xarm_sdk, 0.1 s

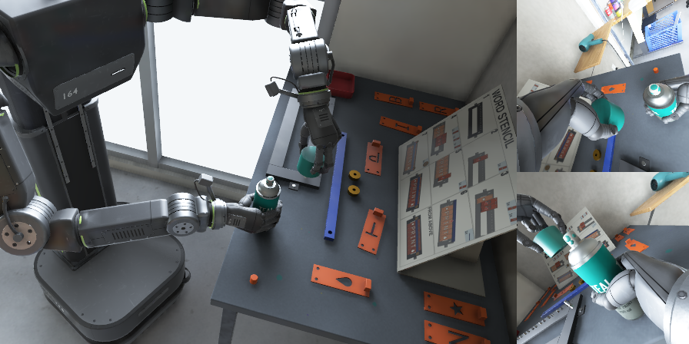R 520 131 62, 4 99 -16, 100 -4 1, 20, tips 14 23 102, 17 58 104, 4 54 104, -10 60 102, -23 72 92. L 558 186 179, 0 -1 -100, -91 41 0, 43, tips 13 -12 104, 21 -66 105, 5 -69 105, -8 -35 47, -18 -35 43. Base. Camera 797 -401 776, -36 59 -73, 77 62 12
right.set_servo_cartesian([519.9, 131.0, 61.8, 178.0, -80.9, 89.8])
right.set_gripper_position(212)
right.move_thumb(13.8, 23.3, 102.0)
right.move_index(16.7, 57.8, 103.5)
right.move_middle(3.8, 54.0, 104.3)
right.move_ring(-10.1, 60.5, 102.1)
right.move_little(-23.5, 71.7, 91.8)
left.set_servo_cartesian([558.3, 186.5, 178.6, -179.8, -0.2, -114.1])
left.set_gripper_position(456)
left.move_thumb(13.0, -11.9, 104.5)
left.move_index(20.6, -66.3, 105.2)
left.move_middle(4.8, -69.1, 105.4)
left.move_ring(-8.1, -35.2, 47.4)
left.move_little(-18.4, -35.3, 42.6)
base.move(0.0, 0.0, 0.0)

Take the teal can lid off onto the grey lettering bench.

right.set_servo_cartesian([520.0, 130.7, 59.8, 179.7, -81.1, 88.2])
right.set_gripper_position(56)
right.move_thumb(13.5, 50.9, 91.3)
right.move_index(16.9, 40.1, 98.3)
right.move_middle(4.0, 47.8, 101.9)
right.move_ring(-9.9, 55.9, 101.1)
right.move_little(-22.4, 68.8, 91.8)
left.set_servo_cartesian([566.7, 203.7, 117.5, -179.7, 0.1, -113.0])
left.set_gripper_position(302)
left.move_thumb(16.6, -51.1, 90.5)
left.move_index(18.2, -45.9, 100.4)
left.move_middle(4.6, -47.1, 99.0)
left.move_ring(-8.2, -35.0, 47.8)
left.move_little(-18.0, -34.9, 42.9)
base.move(0.0, 0.1, 0.0)
